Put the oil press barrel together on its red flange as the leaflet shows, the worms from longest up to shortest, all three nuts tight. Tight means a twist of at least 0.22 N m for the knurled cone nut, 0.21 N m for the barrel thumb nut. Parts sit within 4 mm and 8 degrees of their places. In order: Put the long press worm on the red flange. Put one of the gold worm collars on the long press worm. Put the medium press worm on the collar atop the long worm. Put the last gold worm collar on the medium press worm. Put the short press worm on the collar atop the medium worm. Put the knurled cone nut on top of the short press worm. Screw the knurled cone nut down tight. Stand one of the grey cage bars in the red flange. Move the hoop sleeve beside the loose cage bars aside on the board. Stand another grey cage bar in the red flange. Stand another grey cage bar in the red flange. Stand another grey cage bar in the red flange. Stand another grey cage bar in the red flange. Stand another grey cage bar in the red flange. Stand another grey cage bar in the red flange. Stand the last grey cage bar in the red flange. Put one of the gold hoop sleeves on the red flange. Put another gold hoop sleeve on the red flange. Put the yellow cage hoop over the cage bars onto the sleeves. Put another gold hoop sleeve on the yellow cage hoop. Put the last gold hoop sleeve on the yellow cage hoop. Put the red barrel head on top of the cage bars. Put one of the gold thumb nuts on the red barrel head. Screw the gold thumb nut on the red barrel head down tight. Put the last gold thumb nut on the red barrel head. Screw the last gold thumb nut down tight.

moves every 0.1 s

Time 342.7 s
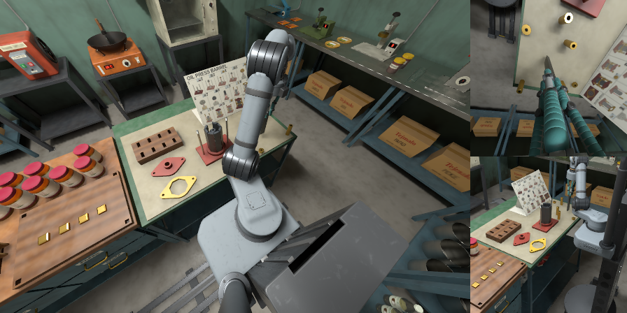C557 R542638407498600503400498493020e522549351

R496498504500493500500
R490497510500485500500
R483496517500475499500
R478495522501467499500
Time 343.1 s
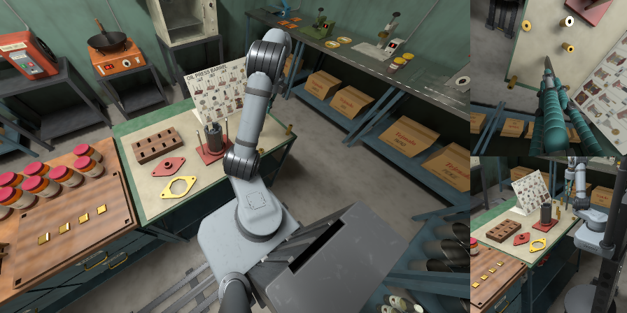C557 R538637411498600502404498471020e521551355

R474495525501462499500
R473495525501460499500
R472494523501459499500
R472494519501459500500
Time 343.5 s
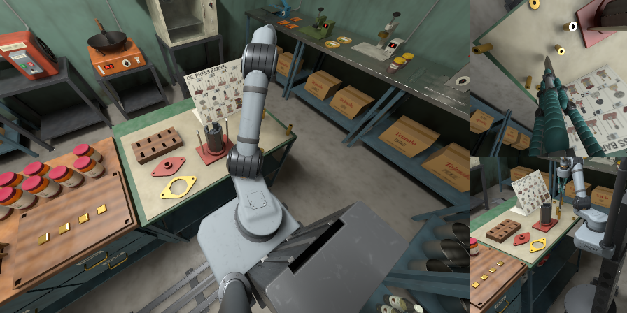C557 R526635421499600501437500422020e518555362

R472494513501459500500
R471494507501459500500
R470493501501459500500
R469494495500459500500
